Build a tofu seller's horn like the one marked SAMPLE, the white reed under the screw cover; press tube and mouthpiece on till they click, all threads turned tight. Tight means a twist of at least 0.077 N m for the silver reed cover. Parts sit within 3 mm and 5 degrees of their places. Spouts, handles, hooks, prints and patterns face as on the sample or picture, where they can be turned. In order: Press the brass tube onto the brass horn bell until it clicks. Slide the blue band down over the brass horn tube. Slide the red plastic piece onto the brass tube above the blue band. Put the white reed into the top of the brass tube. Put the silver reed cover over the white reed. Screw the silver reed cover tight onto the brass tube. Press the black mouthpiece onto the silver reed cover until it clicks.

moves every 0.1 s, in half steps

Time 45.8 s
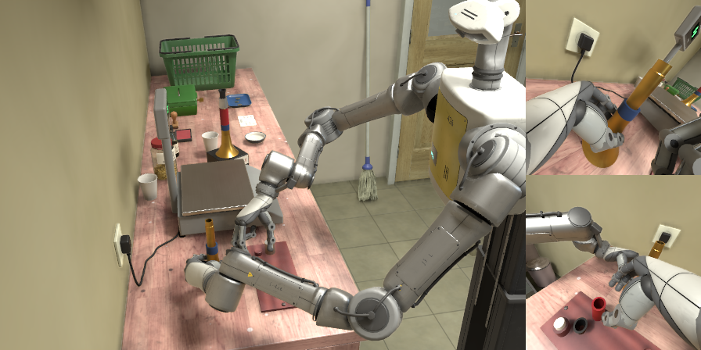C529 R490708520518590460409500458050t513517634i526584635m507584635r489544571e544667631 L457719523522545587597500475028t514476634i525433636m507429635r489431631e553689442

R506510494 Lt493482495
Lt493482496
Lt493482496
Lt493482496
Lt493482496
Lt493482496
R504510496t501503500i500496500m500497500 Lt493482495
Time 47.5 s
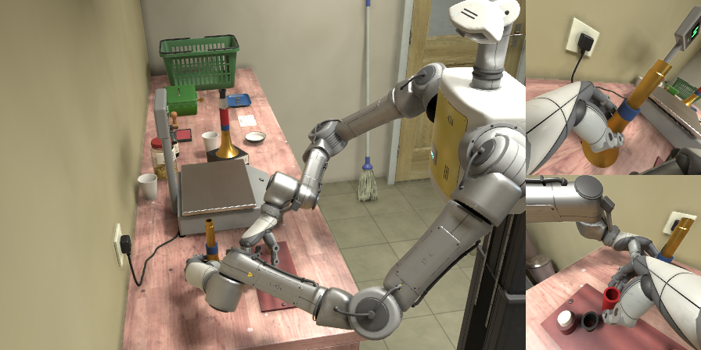C529 R493721514518590460409500458043t514521634i526580635m507580635r489544571e547675625 L457719523522545587597500475028t514476634i525433636m507429635r489431631e553689443

Lt493482495
Rt500501500i500499500 Lt493482496
Rt501504500i500496500m500496500 Lt493482496
Rt501505500i500495500m500495500 Lt493482496
Rt501505500i500495500m500495500 Lt493482496
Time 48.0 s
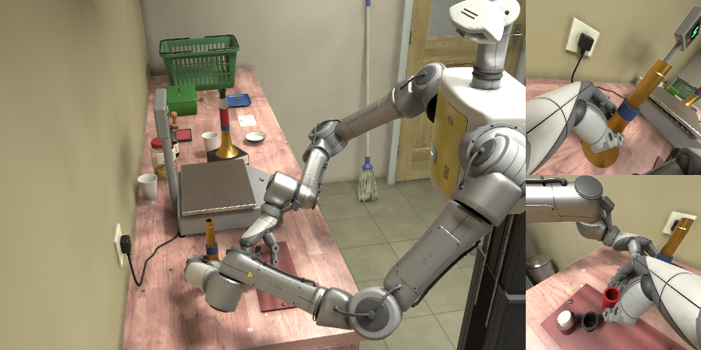C529 R493721514518590460409500458035t514525634i526576635m507576635r489544571e547675625 L457719523522545587597500475028t514476634i525433636m507429635r489431631e553689443

Rt501504500i500495500m500495500 Lt493482496
Rt501504500i500495500m500495500 Lt493482496
Rt501504500i500495500m500495500 Lt493482495
Rt501504500i500495500m500495500 Lt493482495
Rt500502499i500499499m500499499 Lt493482495
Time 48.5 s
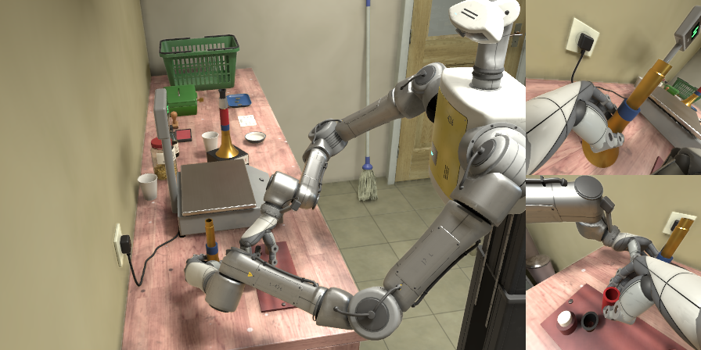C529 R493721514518590460409500458027t515527635i526571636m507571636r489544571e547675625 L457719523522545587597500475028t514476634i525433636m507429635r489431631e553689443

Rt501507498i499497499m500498499r500500499 Lt493482496
Rt501512497i499496498m500497498r500500497 Lt493482496
R502476500t501512497m500495498 Lt493482496
R502446500t501511497i499494498r500500497 Lt493482496
R494422502500504500500t501511498i499494499r500500497 Lt493482496
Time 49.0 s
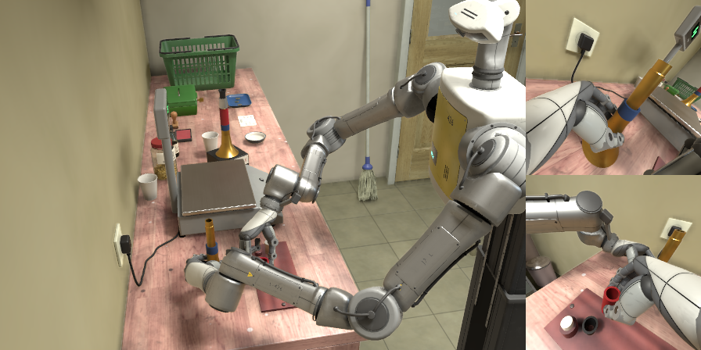C529 R492713515518590460409500459025t515529634i526571635m507571635r489544568e546673626 L457719523522545587597500475028t514476634i525433636m507429635r489431631e553689443

R486408505500508498500t501510498r500500497e468450507 Lt493482496m499503499
R478402507500518498500t500510498r500500497e468452501 Lt493482496
R470406511502530500500t501511498r500501497e472462491 Lt493482495
R463406512502536500500t500511498r500501497 Lt493482495
R459406512502536500500t500511498r500501497 Lt493482495
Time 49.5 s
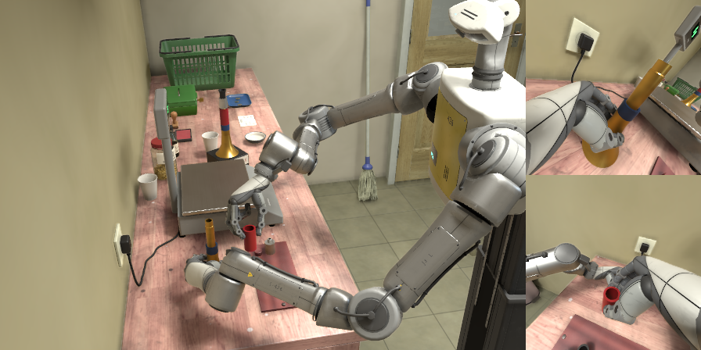C529 R484688517508590457402501482025t515529634i525571635m507571635r489545563e539662625 L457719523522545587597500475028t514476634i525433636m506429635r489431631e553689442

R455410512504536500500t500511497r500501498 Lt493482496
R455414512504536500500t500511497 Lt493482496
R449424514502536500500t500511497r500501499e467454467 Lt493482496
R439438515502534502500t500511497e471454469 Lt493482496
R435460517504528502500t500511497 Lt493482496
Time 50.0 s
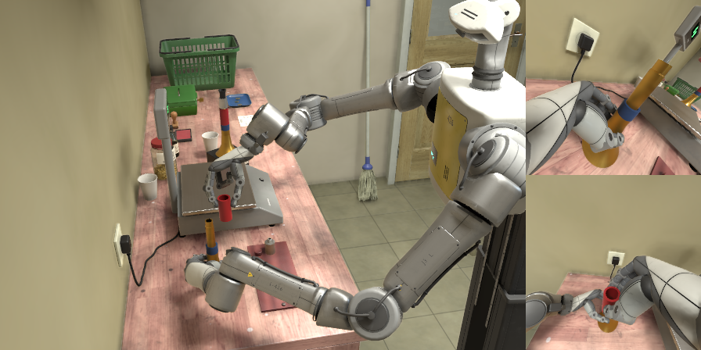C529 R468668521494591459401500514025t515529634i525571635m507571635r489546561e530650618 L457719523522545587597500475028t514476634i525433636m506429635r489431631e553689442

R435484519502524500500t500511497 Lt493482495
R451506516502516500500t500511498r500501500 Lt493482495
R474520509t500511498 Lt493482495
R490518504500502502500t500511498 Lt493482496
R498508502t500511497 Lt493482496
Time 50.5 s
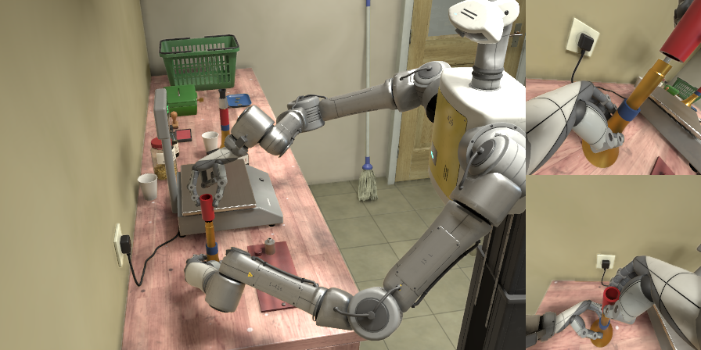C529 R458670524491591461403501524025t515529634i525571635m507571635r489547560e529649614 L457719523522545587597500475028t514476634i525434636m506429635r489431631e554689442

R502502500t500511497 Lt493482496
Rt500511497 Lt493482496
Rt500511497 Lt493482496
Rt500511497 Lt493482496
Rt500511498 Lt493482496
Rt500511498 Lt493482495
R504498502t500511498 Lt493482495
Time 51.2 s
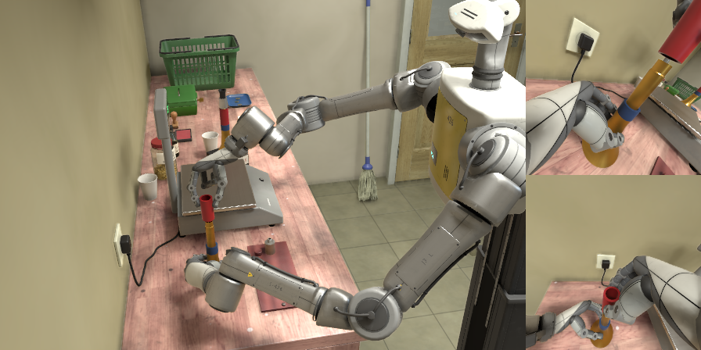C529 R458671524491591461403500524025t515529634i525571635m507571635r489547560e529649614 L457719523522545587597500475028t514476634i525433636m506429635r489431631e553689442

Rt500511497 Lt493482495
Rt500511497 Lt493482496
R502498502t500511497 Lt493482496
Rt500511497 Lt493482496
Rt500511497 Lt493482496
R504500500t500511498 Lt493482496
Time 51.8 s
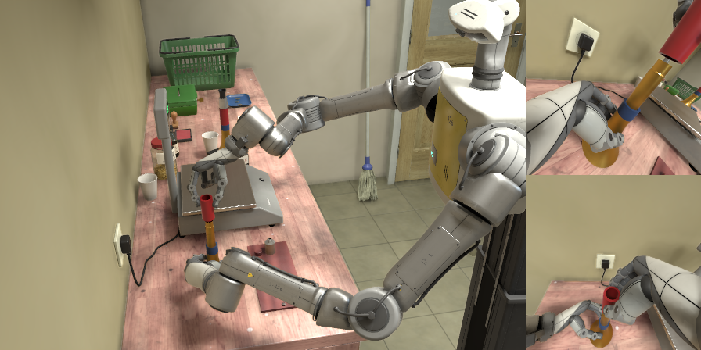C529 R458671524491591461403500524025t515529634i525571635m507571635r489547560e529649614 L457719523522545587597500475028t514476634i525433636m506429635r489431631e553689442

R504506500496500500500t500511498 Lt493482496
R504512500494500502500t500511498 Lt493482496
R502516502496500502500t500511497 Lt493482495
R502522502498500500500t499511497 Lt493482495
R502534500t499511497 Lt493482495
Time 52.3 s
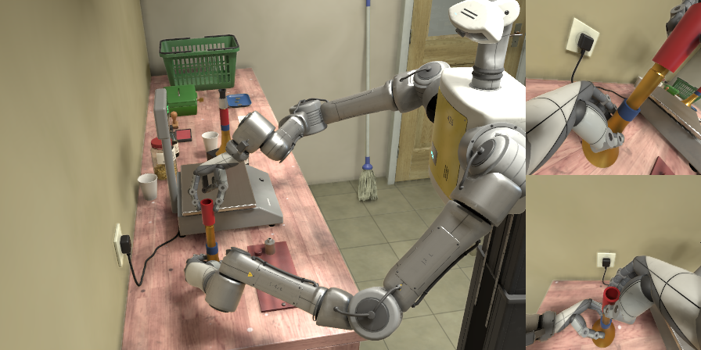C529 R458675524490590458403501524025t515529634i525571635m507571635r489547560e531653615 L457719523522545587597500475028t514476634i525433636m506429635r489431631e553689442

R502548500t499511497 Lt493482496
R502558500t499511497e512530498 Lt493482496
R502560502t499511497e512528498 Lt493482496
R504552502t499511497e510524498 Lt493482496
R504540502t499511497 Lt493482496
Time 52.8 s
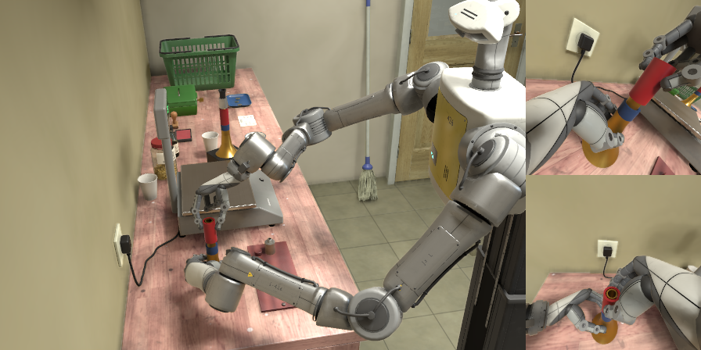C529 R458690524490590458403501524025t515529634i525571635m507571635r489547560e534660615 L457719523522545587597500476028t514476634i525434636m506429635r489431631e553689442

R502520500t499511497 Lt493482496
Rt499511498 Lt493482496
Rt499511497 Lt493482495
Rt499511497m500496499 Lt493482495
Rt499507498i500496499m500497499 Lt495488497i500506498m500502499r500502500
Rt500502500i500499500m500499500 Lt499497500i500501500m500501500r500501500
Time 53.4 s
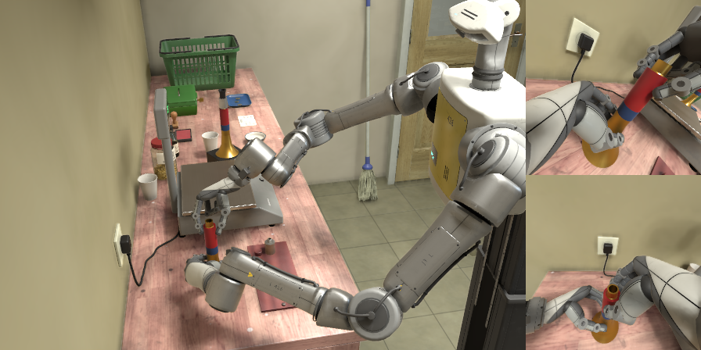C529 R458692524490590458403501524025t515529634i526571635m507571635r489547560e534662615 L457719523522545587597500475029t514476634i525433636m506429635r489431631e553689442

Rt500499500i500501500m500501500 Lt500501500i500499500m500499500r500499500
hold
Ri500501500m500501500 Li500499500m500499500r500498500
Rt500499500i500501500m500501500 Lt500501500i500499500m500498500
R506494508t499496500i500504500m500504500 Lt499503500i499496500m500496500r500496500
R513478529t499492500i500508500m500508500r500498504 L502492500t499507500i499490499m500492500r500490500
